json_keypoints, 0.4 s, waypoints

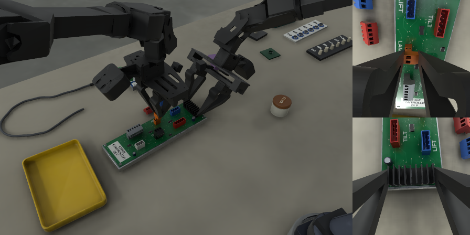R 355 46 25, -18 60 -78, 96 26 -2, 44. L 345 136 50, -2 1 -100, -96 -27 1, 14. Camera -86 276 506, 64 -27 -72, -38 -92 1
{"right": {"points": [376.7, -25.4, 118.5, 323.9, 38.0, 25.7, 385.4, 54.9, 24.2]}, "left": {"points": [347.0, 134.6, 169.5, 328.7, 131.2, 49.8, 361.3, 140.3, 49.3]}}

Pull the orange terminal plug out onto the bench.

{"right": {"points": [376.7, -25.6, 118.6, 328.9, 39.2, 25.7, 380.5, 53.4, 24.4]}, "left": {"points": [347.9, 133.5, 179.3, 335.5, 130.3, 59.4, 358.4, 136.5, 59.3]}}
